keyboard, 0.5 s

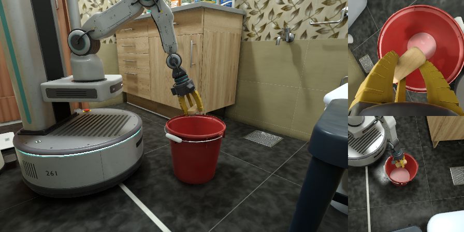R 92 278 878, 37 93 -3, -80 31 -51, 50. Camera 601, 0 32 95, 100 1 0

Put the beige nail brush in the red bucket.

> d2 f45 w3 q1 j2 x10
